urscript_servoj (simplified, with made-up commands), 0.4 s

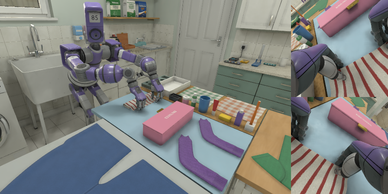R joints 119 21 -79 61 63 -73 45, 702 -93 18, -17 4 -98, 98 -3 -17, 9, tips 15 36 124, 22 59 127, 4 61 126, -14 60 123. L joints 116 14 -70 56 57 -76 39, 708 56 21, -17 -3 -98, -98 3 17, 25, tips 15 -27 128, 22 -69 129, 4 -67 128, -15 -71 127. Torso joints 271. Base. Camera 1329 -759 542, -59 68 -45, 75 66 3
right: servoj([2.0854, 0.3582, -1.3829, 1.0713, 1.1081, -1.2819, 0.7775])
right: rq_move(231)
right: set_thumb([0.015, 0.036, 0.124])
right: set_index([0.022, 0.059, 0.127])
right: set_middle([0.004, 0.061, 0.126])
right: set_ring([-0.014, 0.060, 0.123])
left: servoj([2.0291, 0.2366, -1.2290, 0.9712, 0.9986, -1.3252, 0.6762])
left: rq_move(187)
left: set_thumb([0.015, -0.027, 0.128])
left: set_index([0.022, -0.069, 0.129])
left: set_middle([0.004, -0.067, 0.128])
left: set_ring([-0.015, -0.071, 0.127])
set_torso([0.271])
set_base([0.000, 0.000, 0.0000])

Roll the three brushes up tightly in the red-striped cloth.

right: servoj([2.1032, 0.3813, -1.3699, 1.1181, 1.1017, -1.2908, 0.7794])
right: rq_move(120)
right: set_thumb([0.015, 0.014, 0.124])
right: set_index([0.021, 0.079, 0.125])
right: set_middle([0.004, 0.079, 0.125])
right: set_ring([-0.013, 0.079, 0.122])
left: servoj([2.0431, 0.2508, -1.2221, 1.0026, 0.9911, -1.3484, 0.7039])
left: rq_move(0)
left: set_thumb([0.016, 0.013, 0.124])
left: set_index([0.021, -0.106, 0.124])
left: set_middle([0.005, -0.118, 0.121])
left: set_ring([-0.012, -0.107, 0.122])
set_base([0.000, 0.000, -0.0001])
